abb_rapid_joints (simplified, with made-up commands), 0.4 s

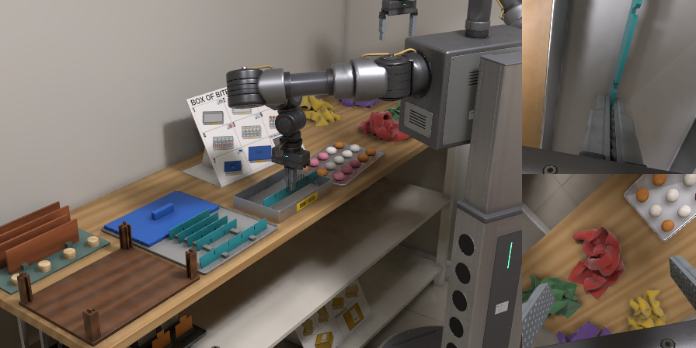R joints 133 6 -125 76 -74 48 154, 569 -129 411, 0 0 -100, 0 100 0, 110. L joints 85 69 -111 129 -71 -16 83, 333 408 54, -1 0 -100, 90 43 -1, 2. Torso joints 757. Camera -1438 1388 991, 82 -41 -41, -45 -89 -1
T_ROB_R: MoveAbsJ [133.5,5.9,-124.7,76.5,-73.7,48.5,154.0], v10, fine, tool0;
T_ROB_R: g_MoveTo 110.0;
T_ROB_L: MoveAbsJ [85.1,69.0,-110.8,129.2,-71.0,-16.5,83.2], v10, fine, tool0;
T_ROB_L: g_MoveTo 1.9;
Set_torso [757.3];

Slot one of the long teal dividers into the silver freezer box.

T_ROB_R: MoveAbsJ [133.5,6.0,-124.7,76.6,-73.7,48.4,154.1], v10, fine, tool0;
T_ROB_L: MoveAbsJ [84.2,68.9,-111.0,129.5,-70.4,-17.9,83.4], v20, fine, tool0;
T_ROB_L: g_MoveTo 0.3;
